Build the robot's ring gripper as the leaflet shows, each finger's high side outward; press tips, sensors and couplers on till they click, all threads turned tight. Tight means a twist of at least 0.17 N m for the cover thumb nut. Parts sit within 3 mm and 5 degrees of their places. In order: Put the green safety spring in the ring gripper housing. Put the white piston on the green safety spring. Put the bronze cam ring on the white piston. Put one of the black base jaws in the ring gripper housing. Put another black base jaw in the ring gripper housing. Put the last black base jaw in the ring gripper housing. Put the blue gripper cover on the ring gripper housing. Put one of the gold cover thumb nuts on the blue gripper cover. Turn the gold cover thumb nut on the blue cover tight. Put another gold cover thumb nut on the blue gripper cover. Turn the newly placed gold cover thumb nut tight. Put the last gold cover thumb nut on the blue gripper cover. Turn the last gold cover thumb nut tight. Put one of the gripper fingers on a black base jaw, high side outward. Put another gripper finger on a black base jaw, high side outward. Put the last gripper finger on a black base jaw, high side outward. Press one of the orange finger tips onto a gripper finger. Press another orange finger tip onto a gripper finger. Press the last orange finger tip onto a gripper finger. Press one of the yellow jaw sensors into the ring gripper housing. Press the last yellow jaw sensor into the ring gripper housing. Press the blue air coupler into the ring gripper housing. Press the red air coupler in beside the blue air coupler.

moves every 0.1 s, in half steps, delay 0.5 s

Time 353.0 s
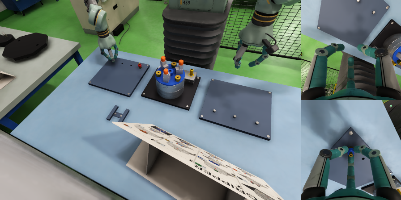C553 R426638435500600500599500483013t500485645i512507645m487507645e408569503 L572600364500600500417500444040t500528647i524486647m476486647e641554367

R502482502
R508468500
R532460489500498500500
R561460476500496500500
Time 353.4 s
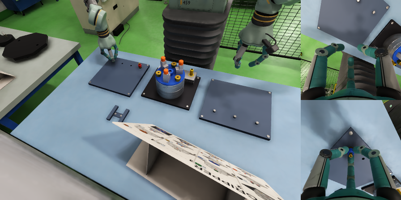C553 R426638435500600500599500483012t500485645i512507645m488507645e408569503 L572600364500600500417500444040t500528647i524486647m476486647e641554367

R595462460500494500500
R616464450500494500500
R630462445500492500500
R634462443500492500500e511504357
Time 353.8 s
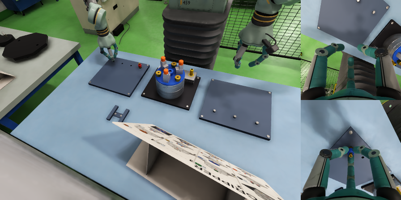C553 R428634435500600500599500484012t500485645i512507645m488507645e408568503 L572600364500600500417500444040t500528647i524486647m476486647e641554367

R636462443500492500500e518500349
R636462443500492500500e530502343
R636462443500492500500e544504338
R636460443500492500500e558500336
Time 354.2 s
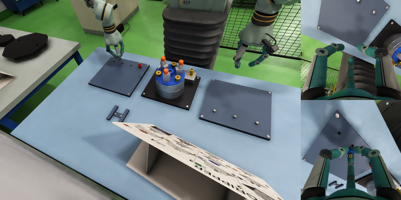C553 R445629427500600500599500487012t500485645i512507645m488507645e408570489 L572600364500600500417500444040t500528647i524486647m476486647e641554367

R638462443500492500500e566494339
R638462443500492500500e578490343
R638462443500492500500e588490351
R636460443500492500500
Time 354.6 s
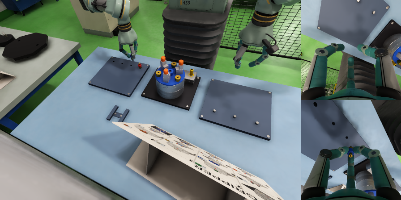C553 R466623418500600500600500492012t500485645i512507645m488507645e411570466 L572600364500600500417500444040t500528647i524486647m476486647e641554367

R636460443500492498500
R636464443500492498500
R636476445500492498500
R632494447498490500500
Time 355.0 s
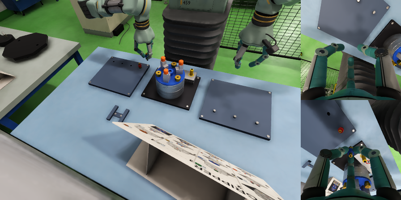C553 R484618409500600500600500495012t500485645i512507645m488507645e423569441 L572600364500600500417500444040t500528647i524486647m476486647e641554367

R608530456498492500500
R579562467
R545576482t500511495i487491493m513492493
R522568493t500513494i485490491m515491491
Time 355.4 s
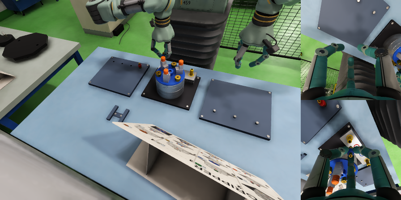C553 R505613400500600501600500500012t500485645i512507645m488507645e440566422 L572600364500600500417500444040t500528647i524486647m476486647e641554367

R508544500t500515492i483489489m517490489
R502524504t500510495i488492493m512493493
hold
Rm512492493
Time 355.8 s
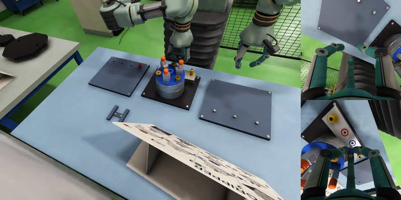C553 R520620394499600501600501503012t500486645i512507645m488507645e453570413 L573600363500600500417500444040t500528647i524486647m476486647e641554367

hold
hold
hold
hold
